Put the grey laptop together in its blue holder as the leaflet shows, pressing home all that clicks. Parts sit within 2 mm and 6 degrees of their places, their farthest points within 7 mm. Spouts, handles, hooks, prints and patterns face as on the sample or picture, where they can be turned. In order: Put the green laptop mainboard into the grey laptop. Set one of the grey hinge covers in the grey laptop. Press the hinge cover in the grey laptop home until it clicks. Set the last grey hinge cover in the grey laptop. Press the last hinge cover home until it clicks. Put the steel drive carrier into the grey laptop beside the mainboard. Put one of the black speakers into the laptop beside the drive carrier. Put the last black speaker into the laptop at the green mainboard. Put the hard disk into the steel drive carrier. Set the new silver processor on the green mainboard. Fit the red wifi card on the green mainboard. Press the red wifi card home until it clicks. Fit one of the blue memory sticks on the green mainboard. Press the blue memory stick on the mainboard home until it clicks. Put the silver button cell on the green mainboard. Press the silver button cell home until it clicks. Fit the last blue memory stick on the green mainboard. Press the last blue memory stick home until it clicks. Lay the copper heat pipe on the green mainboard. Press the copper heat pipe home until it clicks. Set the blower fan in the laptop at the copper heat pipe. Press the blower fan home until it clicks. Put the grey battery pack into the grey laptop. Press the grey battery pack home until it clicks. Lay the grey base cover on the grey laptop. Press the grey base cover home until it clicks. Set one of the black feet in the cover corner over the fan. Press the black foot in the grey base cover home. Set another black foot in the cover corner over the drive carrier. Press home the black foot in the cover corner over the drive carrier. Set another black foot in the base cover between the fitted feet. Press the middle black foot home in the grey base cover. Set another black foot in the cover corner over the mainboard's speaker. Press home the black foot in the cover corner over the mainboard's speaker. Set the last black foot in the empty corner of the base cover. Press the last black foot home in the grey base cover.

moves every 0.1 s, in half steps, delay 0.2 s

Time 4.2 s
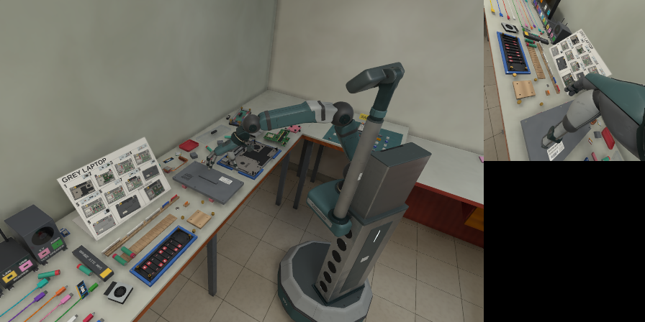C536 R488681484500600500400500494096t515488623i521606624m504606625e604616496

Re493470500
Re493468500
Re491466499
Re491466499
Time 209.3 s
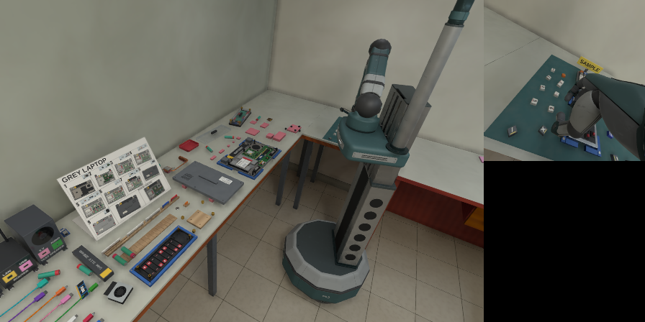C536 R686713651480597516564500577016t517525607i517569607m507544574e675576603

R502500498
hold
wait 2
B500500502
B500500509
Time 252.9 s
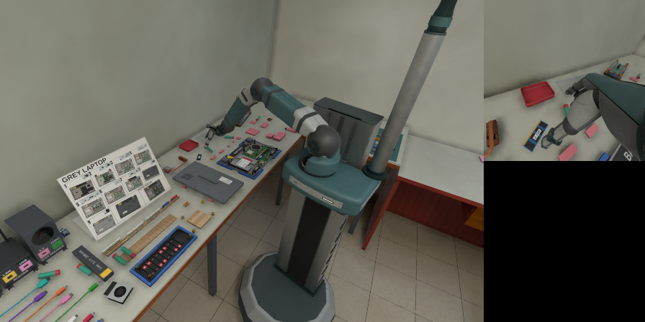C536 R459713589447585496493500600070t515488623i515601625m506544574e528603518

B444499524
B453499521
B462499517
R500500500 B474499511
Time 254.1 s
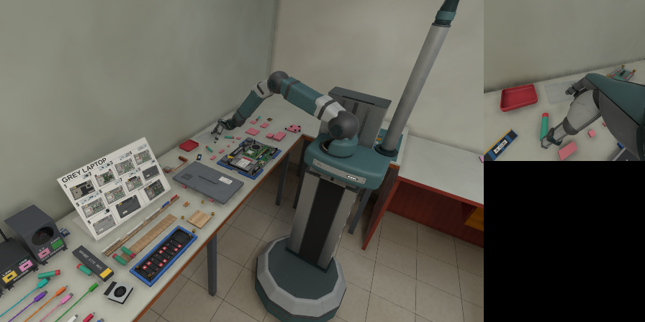C536 R469713604448585490482500598070t515488623i515601625m506544574e545603541

hold
Rt500502501i501500500
R496500495505494496500t500516501i500489500
R491498489509486490500t500517499
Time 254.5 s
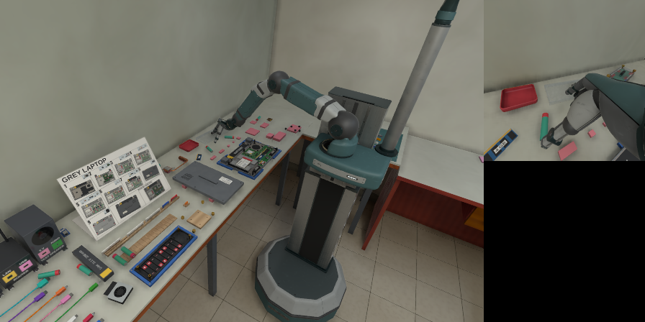C536 R469713604448585490482500598070t515488623i515601625m506544574e545603541

R484498483513478485500i500492498
R480498480515474485500t500508493i500491488
R480498478516472482500t501511486i501488482
R480498478516472482500t501510486i501490485
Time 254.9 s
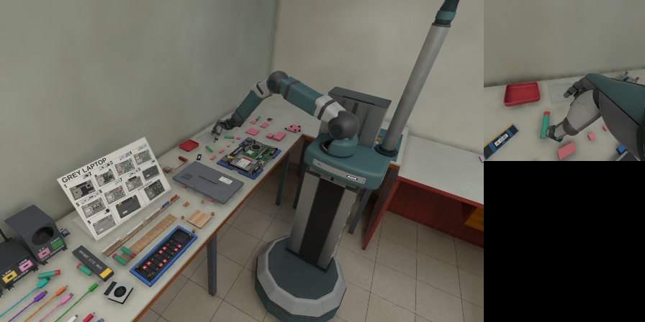C536 R467713602454588491473496596048t515504623i515590625m506544574e545603540

R480498478519470483500t501509491i501496495
R479498477519470483500t500503498i500499500m500500499
R479498477517472484500t500502498i500497499m500500501
R480500478517472484500t500502498i500498498
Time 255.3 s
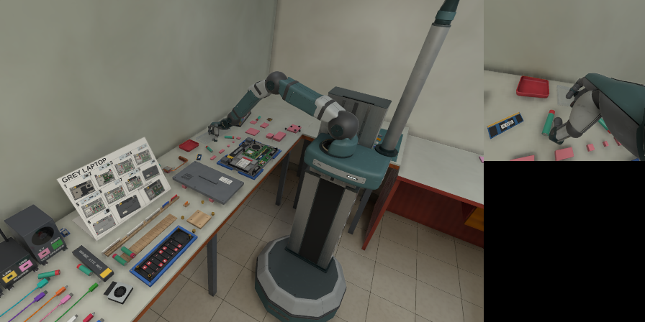C536 R464713598468594494452489587030t516516609i516577609m506544574e543603538

R481500476517470484500m500500501
R481500476517470484500i500499499
R481498476517472484500t500502499i500497499m500500499
R481500476517470484500t500501500i500499500
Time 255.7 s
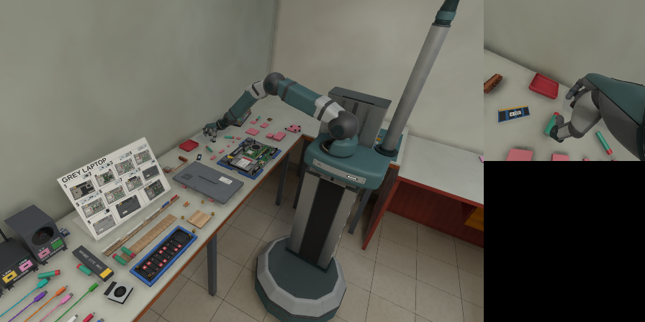C536 R460713593480598501433486573025t516519607i516575608m506544575e540603535

R481500476518470486500t500501500i500498500
R481500478518472486500i500501500
R481500476518470486500
R481500476518470486500i500501500
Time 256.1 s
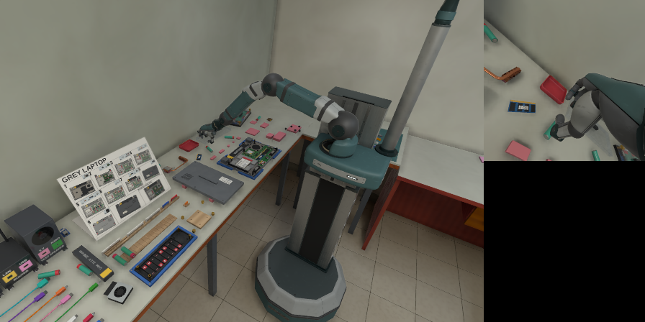C536 R456713589491599511418486555023t516520607i517573607m506544574e538603532

R481500476518470486500t500499500
R481502476518470486500
R483504477518470486500
R483508477519472488500
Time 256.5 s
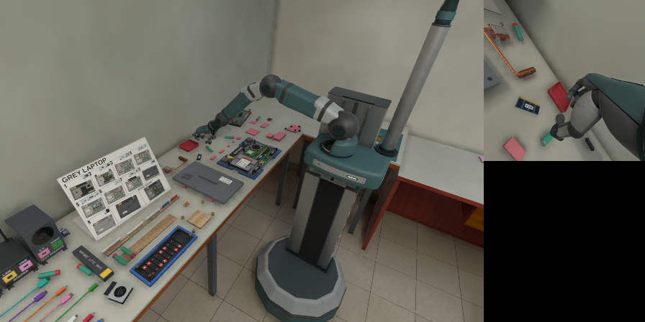C536 R453713584498597523407490534023t516521607i517574607m506544574e536604529

R483518477519472488500
R484528479517474488500
R489536485511482491500
R493540490507490495500
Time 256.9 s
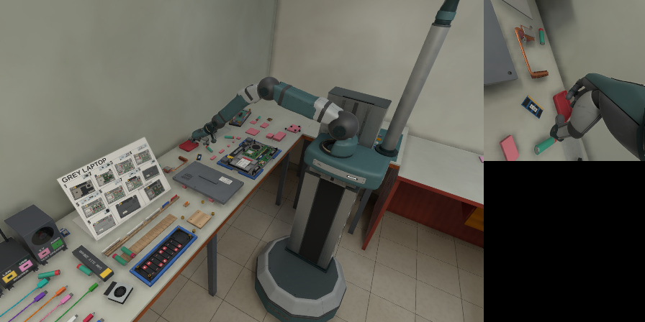C536 R449715580501593536401496512024t516520607i517574607m506544574e534606527

R498526495
hold
R500500500500500500500
hold
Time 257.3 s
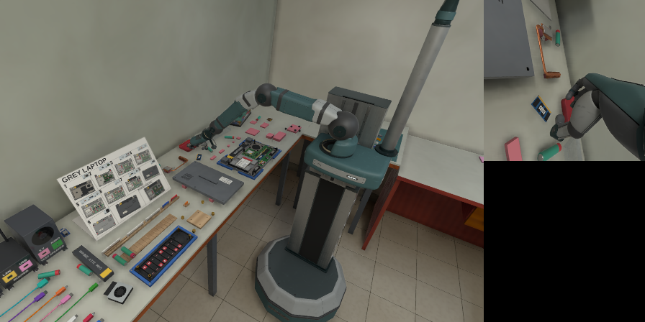C536 R447722578501591542400500503024t516520607i517574607m506544574e532612526

hold
R500520500
R500540500
R500552500
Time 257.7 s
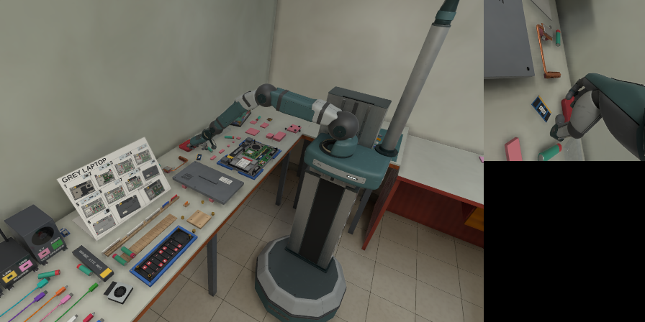C536 R447722578501591542400500503024t516520607i517574607m506544574e532613526

R500548500
R502538499
R502528499
R500524500
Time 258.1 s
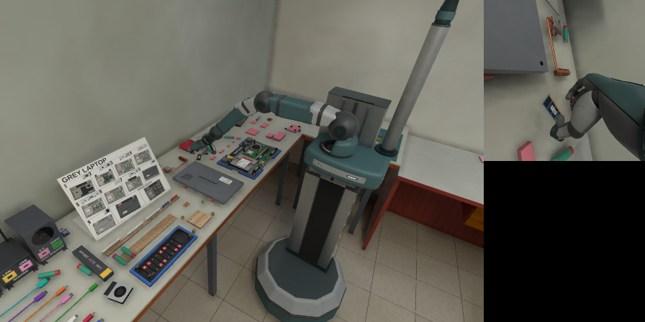C536 R447731578501591542400500503024t516520607i517574607m506544574e531622526

R498520501
R500514500
hold
Ri500501501
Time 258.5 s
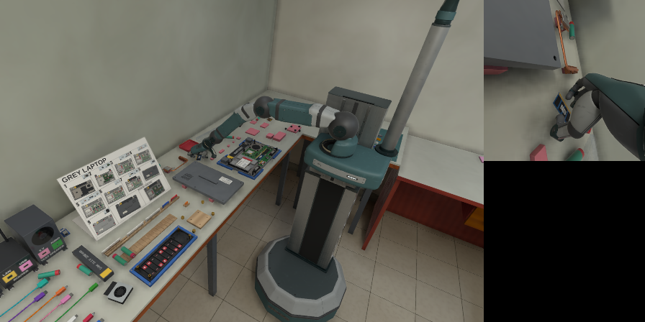C536 R447737578501591542400500503024t516520607i517573607m506544574e531627526

Rt501500500
Rt501504500i500496501
hold
Rt501505500
Ri501495500
hold
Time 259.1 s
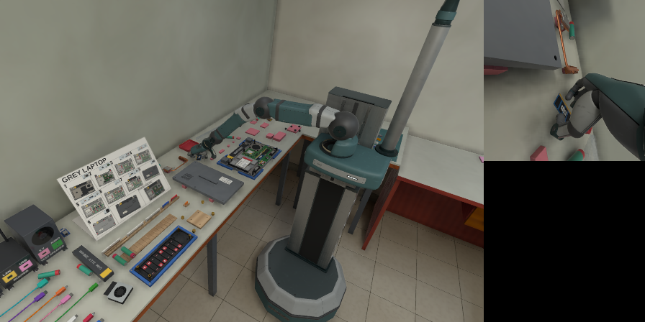C536 R447737578501591542400500503020t517522606i517571607m506544574e531627526

Rt500502500i500496501
Rt500502500i500496501
Rt500502500i500496501
Rt501503500i501496501
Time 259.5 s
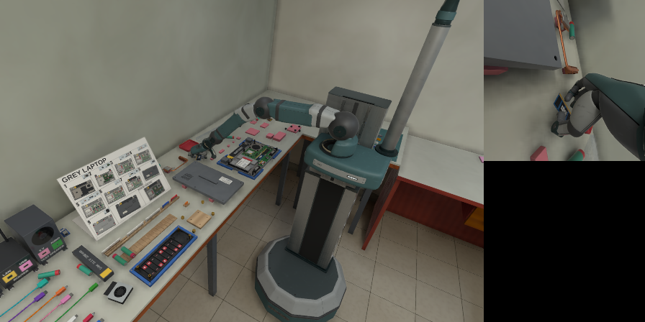C536 R447737578501591542400500503014t517526606i517567607m506544574e531627526

Rt500500499i500499499
Rt500503498i500497498m500500498
Rt501505498i501495498m500500497
Rm500500497
Rm500500497
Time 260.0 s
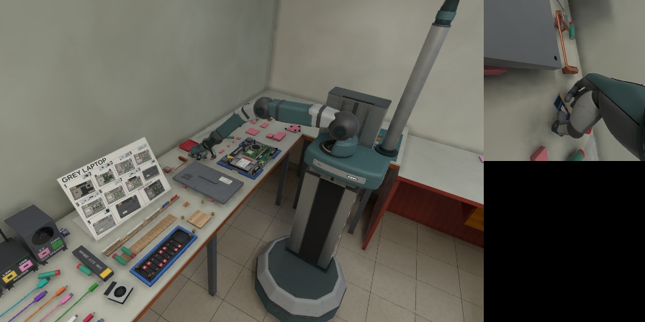C536 R447737578501591542400500503013t517527606i517566607m506544573e531627526

Rm500500497
Rt500504498m500500497
hold
Rm500500497
R503506501494506501500
R501506502487514499500
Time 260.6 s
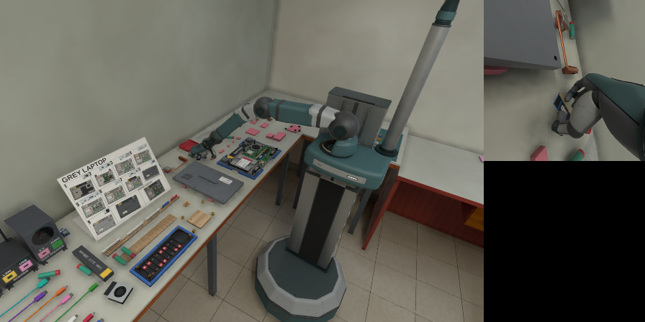C536 R447736578501591542400500503013t517527606i518566607m506544568e531627526

R502506504480520500500m500500497
R502506504477526501500
R502506504476528504500
R502506504476530504500m500501499
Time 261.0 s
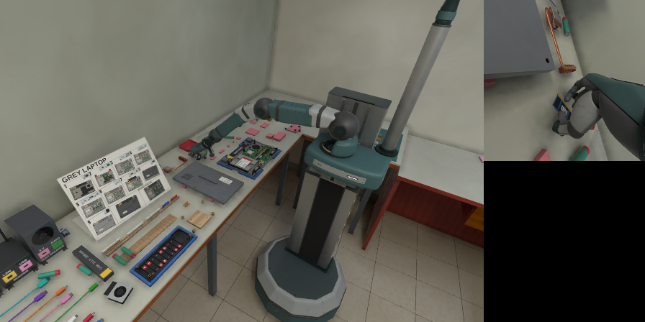C536 R447737578504595532401500514013t516527606i518566607m506544564e532628526

R502506504476530506500
R502506504477530508500
R503506503479530507500
R503506503482528508500
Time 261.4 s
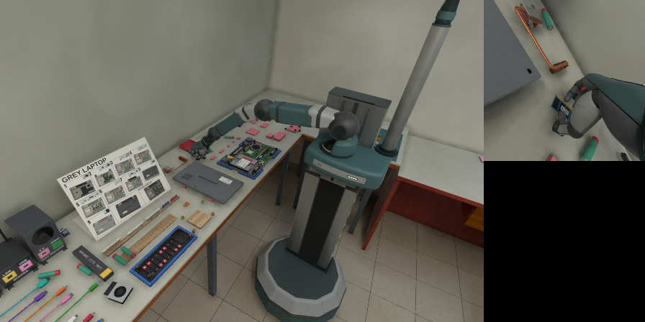C536 R447737578505599515406499534013t516527607i518566607m506545563e532631527

R503504503487520506500
R503502503491512504500
R503494501
R503482501497502499500
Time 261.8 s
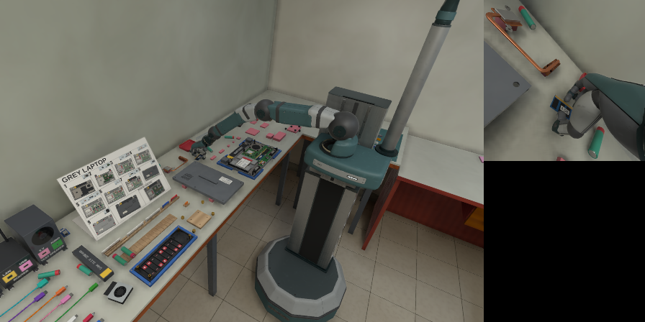C536 R447737578501600503413499549013t516527607i518566607m506545563e533631528

R501456502t501504500i500497500
R500434500i500497500
R500416500t501502502i500497502m500499512
R502410499t500502501i500497502
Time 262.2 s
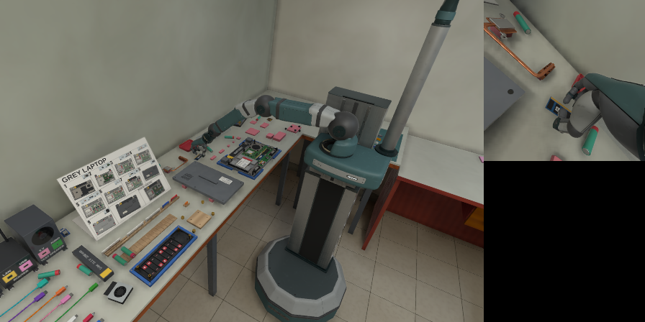C536 R447731578501600502414500551005t517532605i518560606m506545563e533626528

R502436499t500503501i500497502
Rt500504500i501495500
Ri501495500
R498502501t500503500i501495500
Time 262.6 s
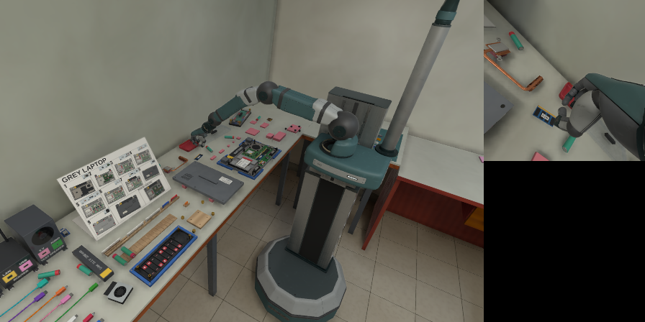C536 R447716578501600502414500551000t518535606i519556608m506543574e533611528

Rt500503500i500497500
hold
Rt499490500i498514500
Rt498482500i497521500
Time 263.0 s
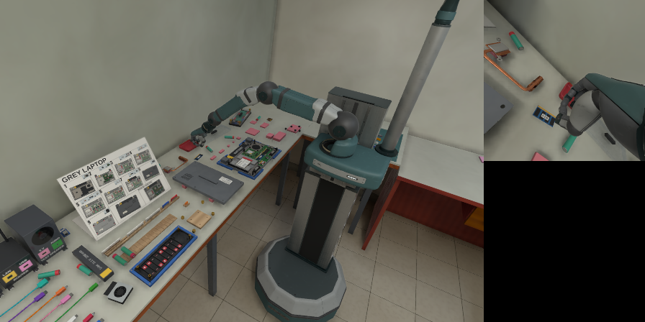C536 R447716578501600502414500551000t518538607i519551608m506544574e533611528

Rt499483500i498518499
Ri498511499
hold
Ri500502500
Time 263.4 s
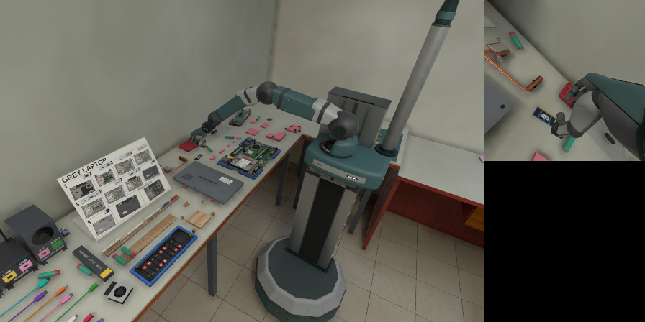C536 R447716578501600502414500551020t517522607i517570608m506544575e533611528

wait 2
R500528500504496498500
R500556500505490498500
R498574501507488497500
R498572501507488497500
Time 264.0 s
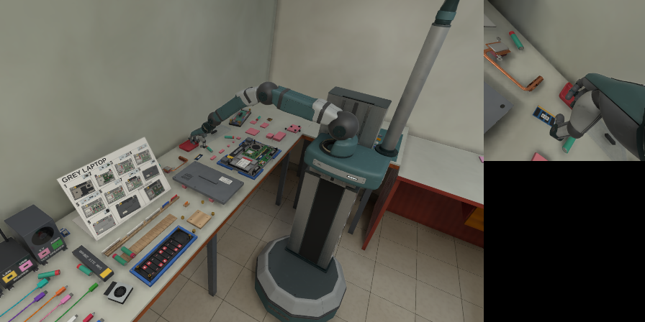C536 R447718578502600503413500550023t517520607i517573608m506544575e533613528

R500558500505492498500
R500540500504496500500
R500530500503498501500
R500526500
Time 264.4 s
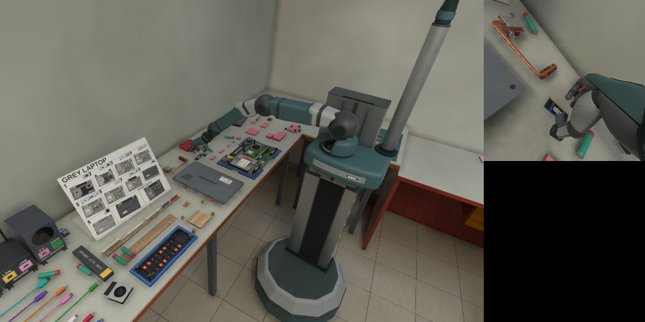C536 R447732578504600508410501543023t517520607i517573608m506544575e533626528

R500516500
hold
hold
Rt500505500i500496501
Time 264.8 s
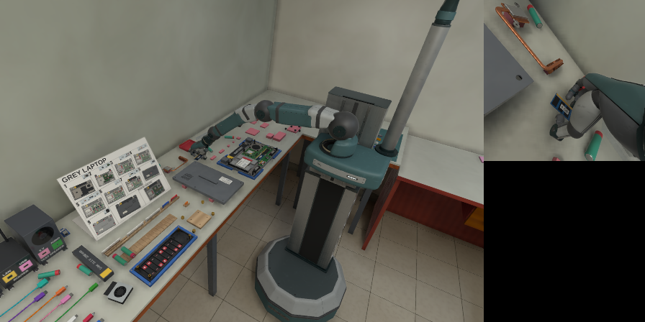C536 R447737579504600509409500542023t517520606i517573607m506544575e533632528

hold
Ri500496501
Rt500503500i500495501
hold
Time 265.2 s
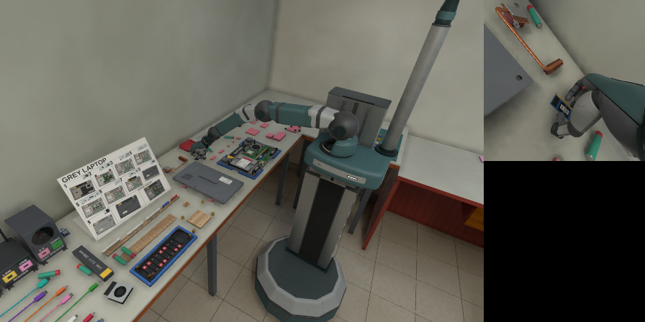C536 R447737579503600509409499542018t517524606i517570607m506544575e533632528

Rt500497500i501495500
Ri501495500
hold
Ri500496501
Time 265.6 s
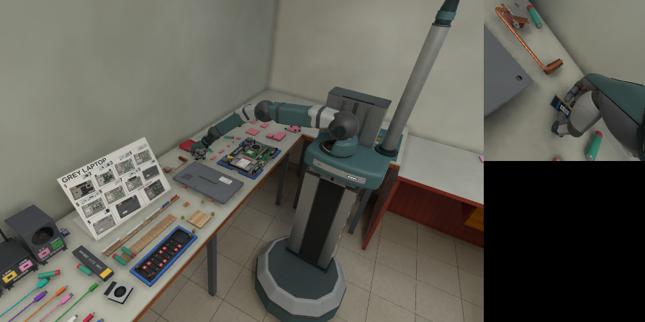C536 R447737579503600509409499542015t517525606i518565607m506544575e533632528

Rt500502500i499500500m500500499
Rt500505499i500499499m500500497
hold
Ri500497499m500500497
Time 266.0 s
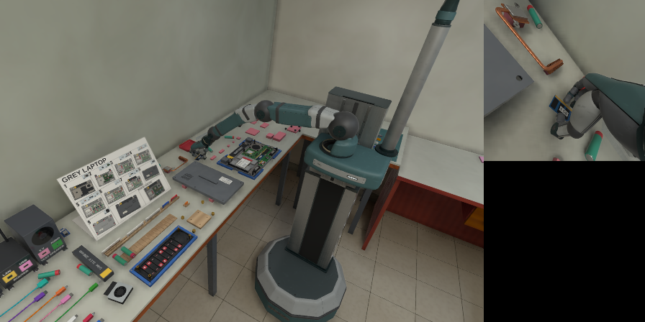C536 R447737578503600509409499542015t517523607i518563607m506544574e533632528

Rm500500497
Ri501495498m500500497
hold
Rt500503498i501494498m500500497
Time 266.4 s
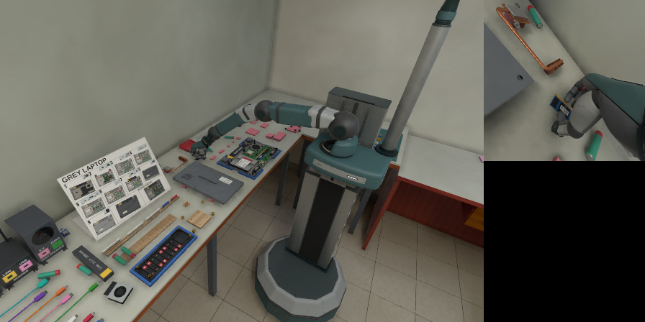C536 R447737578503600509409499542014t517525607i518565607m506544570e533632528

R500500500
R500494500
R500484500m500500497
R500474500
R500458500
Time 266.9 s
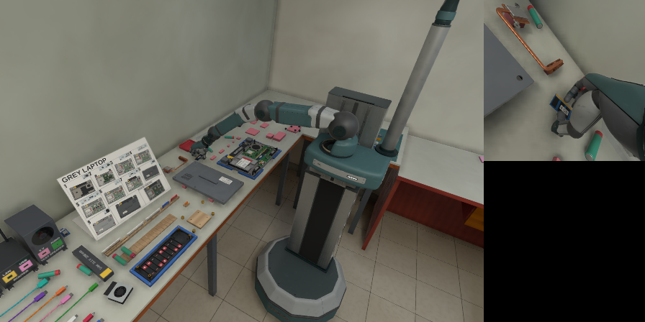C536 R447737578504600509409500542014t517526607i518565608m506544567e533631528

R500438500i501493497m500501498
R500424500
R502420499
R502428499
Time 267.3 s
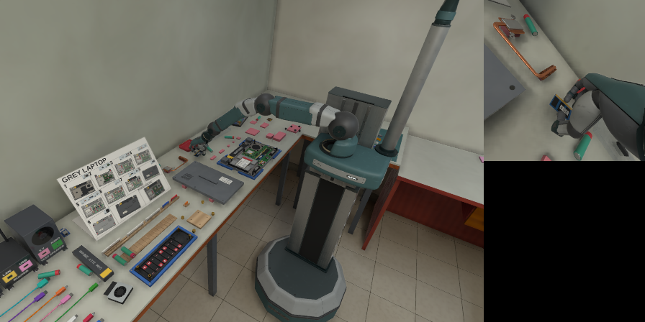C536 R447728578503600509409499542014t517526607i517565608m506544564e532622528

R500446500
R500468500
hold
hold
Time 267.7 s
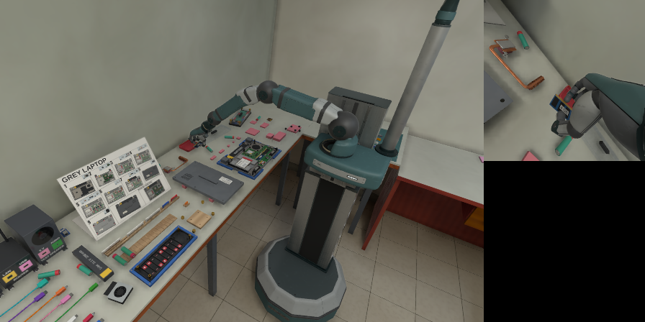C536 R447713578503600509409499542014t517526607i517565608m506545563e533609527

hold
B497500500
B488500498
R501498502 B474500497
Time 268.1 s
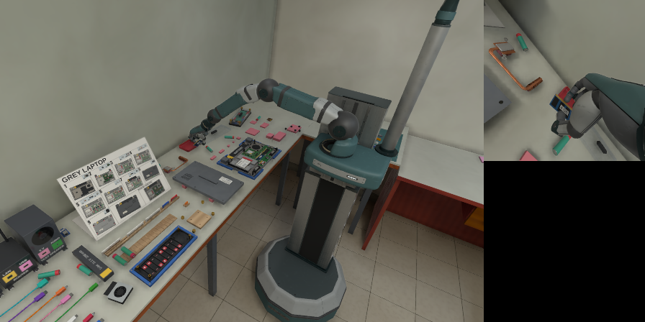C536 R447712578504600509409500542014t517526607i517565608m506545563e534608527

B461500495
B450500495
B443500493
B438500492
